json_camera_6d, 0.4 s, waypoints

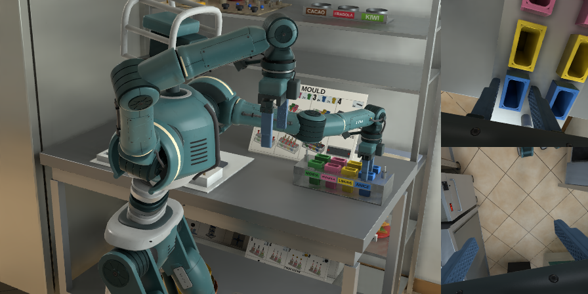R 111 -32 1290, -2 93 37, 33 -34 88, 110. L 492 91 2107, -2 93 36, 49 -30 82, 42. Base. Camera 930, 2 -93 -36
{"right": {"position": [0.111, -0.032, 1.290], "rotation": [-0.942, -0.139, 0.304, 0.334, -0.338, 0.880], "gripper": 0.110}, "left": {"position": [0.492, 0.091, 2.107], "rotation": [-0.872, -0.196, 0.448, 0.489, -0.304, 0.818], "gripper": 0.042}, "base": [0.000, 0.000, 0.000]}

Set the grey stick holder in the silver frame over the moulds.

{"right": {"position": [0.111, -0.032, 1.290], "rotation": [-0.942, -0.139, 0.304, 0.334, -0.338, 0.880], "gripper": 0.110}, "left": {"position": [0.466, 0.036, 2.098], "rotation": [-0.840, -0.213, 0.499, 0.542, -0.300, 0.785], "gripper": 0.082}, "base": [0.000, 0.000, 0.000]}
